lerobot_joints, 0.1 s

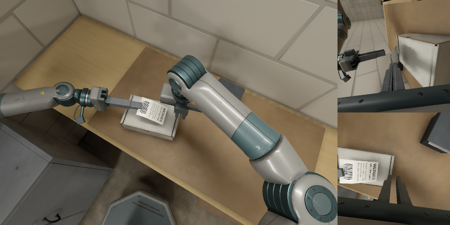R joints 91 17 -83 84 -90 98 -119, 654 -36 164, 0 0 -100, 12 -99 0, 15. L joints 76 59 -95 106 -18 22 -2, 632 127 153, 30 -92 -26, -3 26 -97, 0. Torso joints 755. Base. Camera 434 -85 764, 33 15 -93, 37 -93 -1
{"right_j1.pos": 90.9, "right_j2.pos": 16.8, "right_j3.pos": -82.6, "right_j4.pos": 84.0, "right_j5.pos": -90.2, "right_j6.pos": 97.5, "right_j7.pos": -119.5, "right_grip.pos": 11, "left_j1.pos": 76.3, "left_j2.pos": 58.6, "left_j3.pos": -94.5, "left_j4.pos": 105.9, "left_j5.pos": -17.9, "left_j6.pos": 22.4, "left_j7.pos": -2.3, "left_grip.pos": 0, "t1.pos": 754.9, "forward.pos": 0.0, "left.pos": 0.0, "turn_left.pos": 0.0}

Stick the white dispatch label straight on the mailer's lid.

{"right_j1.pos": 90.2, "right_j2.pos": 13.0, "right_j3.pos": -83.2, "right_j4.pos": 82.3, "right_j5.pos": -91.0, "right_j6.pos": 96.7, "right_j7.pos": -117.6, "right_grip.pos": 11, "left_j1.pos": 73.3, "left_j2.pos": 58.5, "left_j3.pos": -93.8, "left_j4.pos": 105.2, "left_j5.pos": -18.1, "left_j6.pos": 21.5, "left_j7.pos": -4.3, "left_grip.pos": 0, "t1.pos": 754.8, "forward.pos": 0.1, "left.pos": 0.1, "turn_left.pos": 0.0}
